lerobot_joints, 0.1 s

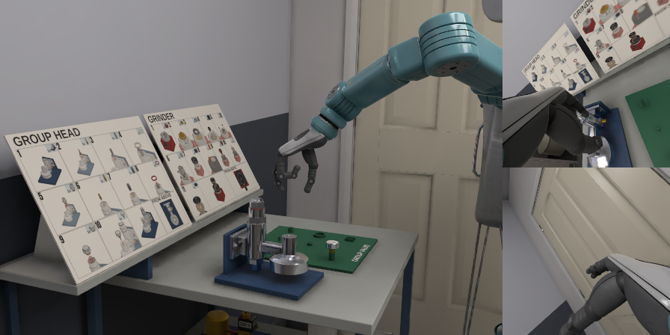R joints -45 14 57 144 60 -8 65, 311 -464 362, 94 33 -1, 32 -89 32, 96, tips 15 -12 123, 21 106 124, 4 106 125. L joints 11 106 -26 119 54 -54 83, 411 515 203, 0 1 -100, -78 -62 0, 27, tips 15 -17 124, 15 -76 125, 6 -43 74. Torso joints 340. Base. Camera -304 1555 485, 62 -76 -19, -78 -63 1
{"right_j1.pos": -44.6, "right_j2.pos": 14.1, "right_j3.pos": 56.8, "right_j4.pos": 143.7, "right_j5.pos": 60.2, "right_j6.pos": -8.5, "right_j7.pos": 64.9, "right_grip.pos": 100, "right_thumb_x.pos": 15.0, "right_thumb_y.pos": -12.0, "right_thumb_z.pos": 123.1, "right_index_x.pos": 21.2, "right_index_y.pos": 105.6, "right_index_z.pos": 124.3, "right_middle_x.pos": 4.0, "right_middle_y.pos": 106.3, "right_middle_z.pos": 125.3, "left_j1.pos": 11.0, "left_j2.pos": 106.3, "left_j3.pos": -25.5, "left_j4.pos": 118.7, "left_j5.pos": 53.9, "left_j6.pos": -53.5, "left_j7.pos": 83.5, "left_grip.pos": 28, "left_thumb_x.pos": 15.3, "left_thumb_y.pos": -17.4, "left_thumb_z.pos": 124.0, "left_index_x.pos": 15.3, "left_index_y.pos": -75.9, "left_index_z.pos": 124.9, "left_middle_x.pos": 6.4, "left_middle_y.pos": -43.1, "left_middle_z.pos": 73.7, "t1.pos": 339.6, "forward.pos": 0.0, "left.pos": 0.0, "turn_left.pos": 0.0}

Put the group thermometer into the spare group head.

{"right_j1.pos": -44.6, "right_j2.pos": 14.1, "right_j3.pos": 56.8, "right_j4.pos": 143.7, "right_j5.pos": 60.2, "right_j6.pos": -8.5, "right_j7.pos": 64.9, "right_grip.pos": 100, "right_thumb_x.pos": 15.0, "right_thumb_y.pos": -12.0, "right_thumb_z.pos": 123.1, "right_index_x.pos": 21.2, "right_index_y.pos": 105.6, "right_index_z.pos": 124.3, "right_middle_x.pos": 4.0, "right_middle_y.pos": 106.3, "right_middle_z.pos": 125.3, "left_j1.pos": 7.2, "left_j2.pos": 96.2, "left_j3.pos": -19.6, "left_j4.pos": 127.7, "left_j5.pos": 44.7, "left_j6.pos": -72.6, "left_j7.pos": 96.7, "left_grip.pos": 28, "left_thumb_x.pos": 15.2, "left_thumb_y.pos": -17.6, "left_thumb_z.pos": 124.0, "left_index_x.pos": 15.1, "left_index_y.pos": -76.5, "left_index_z.pos": 124.7, "left_middle_x.pos": 6.4, "left_middle_y.pos": -43.1, "left_middle_z.pos": 73.8, "t1.pos": 339.6, "forward.pos": 0.0, "left.pos": 0.2, "turn_left.pos": 0.0}
